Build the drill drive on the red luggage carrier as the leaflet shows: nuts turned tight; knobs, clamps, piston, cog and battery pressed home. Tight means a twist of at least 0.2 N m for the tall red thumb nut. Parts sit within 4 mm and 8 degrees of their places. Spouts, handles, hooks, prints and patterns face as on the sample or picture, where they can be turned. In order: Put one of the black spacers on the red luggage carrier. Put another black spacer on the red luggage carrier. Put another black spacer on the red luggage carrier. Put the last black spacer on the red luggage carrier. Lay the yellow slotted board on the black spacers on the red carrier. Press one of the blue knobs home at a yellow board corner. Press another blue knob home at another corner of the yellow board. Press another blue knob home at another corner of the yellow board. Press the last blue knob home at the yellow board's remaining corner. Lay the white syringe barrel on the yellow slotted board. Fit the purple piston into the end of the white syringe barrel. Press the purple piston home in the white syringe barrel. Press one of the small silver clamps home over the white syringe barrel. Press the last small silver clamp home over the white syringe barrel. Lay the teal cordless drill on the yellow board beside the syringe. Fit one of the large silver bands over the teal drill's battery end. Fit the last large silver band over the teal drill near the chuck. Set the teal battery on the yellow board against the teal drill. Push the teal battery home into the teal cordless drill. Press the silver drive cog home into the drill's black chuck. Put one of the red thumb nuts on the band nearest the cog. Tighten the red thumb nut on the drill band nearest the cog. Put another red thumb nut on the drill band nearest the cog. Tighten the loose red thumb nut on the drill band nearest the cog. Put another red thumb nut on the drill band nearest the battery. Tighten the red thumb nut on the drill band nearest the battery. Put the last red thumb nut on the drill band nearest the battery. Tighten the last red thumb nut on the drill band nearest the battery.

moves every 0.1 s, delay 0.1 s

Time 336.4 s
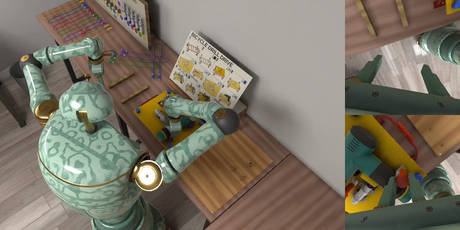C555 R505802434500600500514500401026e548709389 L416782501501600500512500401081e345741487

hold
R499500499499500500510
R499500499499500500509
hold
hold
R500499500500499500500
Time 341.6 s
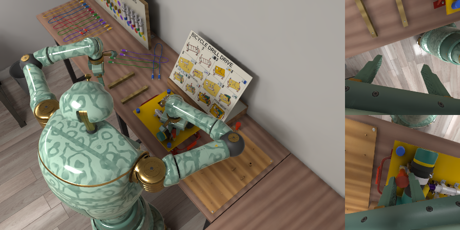C555 R505802434500600500408500540026e558741385 L416782501501600500512500401081e345741487

R499499499499552499500
R499499499499553499500
R499499499499552499500
R499499499499552500500
R499499499499553500500
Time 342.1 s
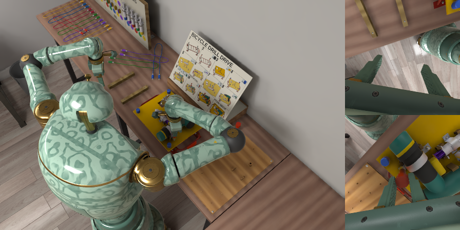C555 R505802434500600501492499600026e557734385 L416782500501600500512500401081e345741487

R499499499499553500500
R499499499499552500500
R499499499499553500500
R499499499499552500500
R499499499499553500500
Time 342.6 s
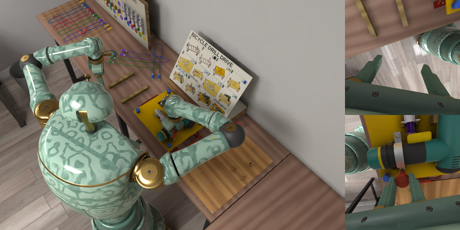C555 R505802434501600501578499562026e556726386 L416782501501600500512500401081e345741487

R499499499499553500500
R499499499499552500500
R499499499499552501500
R499499499499553500500
R499499500500552500500
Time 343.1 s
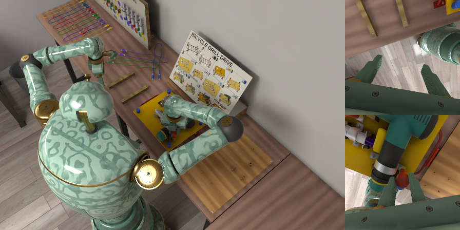C555 R505802434501600500595499469026e553719388 L416782501501600500512500401081e345741487

R499499500500553500500
R499499500500553500500
R499499499500552500500
R499499499500536500500e496493501
R499499499500515500500
